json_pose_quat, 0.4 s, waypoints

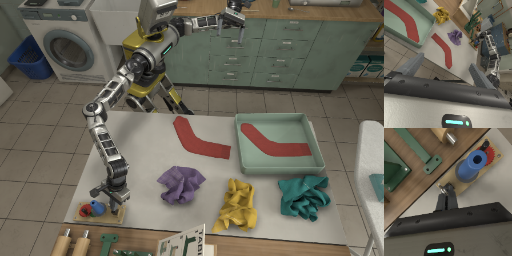R 302 -767 885, -5 -42 -91, -99 13 0, 3. L 420 87 1202, 21 -79 -57, -74 -52 43, 110. Base. Camera 737 -901 1835, -28 53 -80, 89 46 -1
{"right": {"position": [0.302, -0.767, 0.885], "rotation": [0.163, 0.645, -0.733, 0.143], "gripper": 0.003}, "left": {"position": [0.420, 0.087, 1.202], "rotation": [0.371, 0.826, -0.324, 0.275], "gripper": 0.110}, "base": [0.000, 0.000, 0.000]}

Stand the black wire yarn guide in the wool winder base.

{"right": {"position": [0.302, -0.766, 0.873], "rotation": [0.163, 0.645, -0.732, 0.144], "gripper": 0.000}}
